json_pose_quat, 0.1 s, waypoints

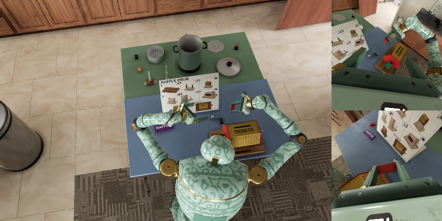R 558 -135 269, 17 69 -71, 97 -23 0, 49. L 421 90 443, 50 -72 -48, -77 -63 14, 110. Base. Camera -313 165 1758, 48 7 -87, 8 -100 -4
{"right": {"position": [0.558, -0.135, 0.269], "rotation": [0.236, -0.723, -0.574, -0.302], "gripper": 0.049}, "left": {"position": [0.421, 0.090, 0.443], "rotation": [0.270, 0.792, -0.337, 0.431], "gripper": 0.110}, "base": [0.000, 0.000, 0.000]}

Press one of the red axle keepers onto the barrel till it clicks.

{"right": {"rotation": [0.234, -0.722, -0.578, -0.300], "gripper": 0.039}, "left": {"position": [0.420, 0.090, 0.444], "rotation": [0.270, 0.792, -0.337, 0.432]}, "base": [0.007, -0.008, -0.040]}
